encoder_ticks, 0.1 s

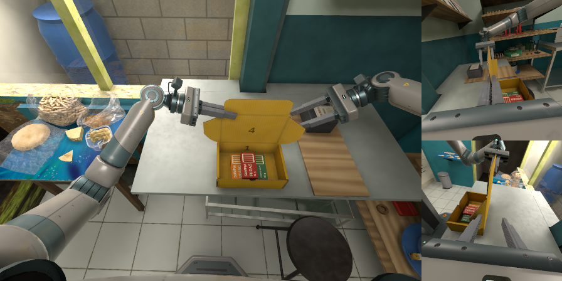R joints 72 58 -88 78 -37 66 86, 619 -289 185, -3 84 -55, 100 4 0, 59. L joints 33 18 -29 98 -88 68 128, 593 -57 231, 1 -97 -26, -100 -2 0, 3. Torso joints 837. Base. Head 2 53. Camera 130 0 704, 60 2 -80, 3 -100 0
2863,2713,1043,2940,1630,2800,3029,59,2420,2248,1721,3163,1042,2823,3508,3,837,0,0,2048,2070,2652

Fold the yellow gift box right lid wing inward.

2858,2727,1038,3006,1619,2759,3054,60,2413,2250,1722,3174,1025,2808,3522,0,837,0,0,2048,2071,2651
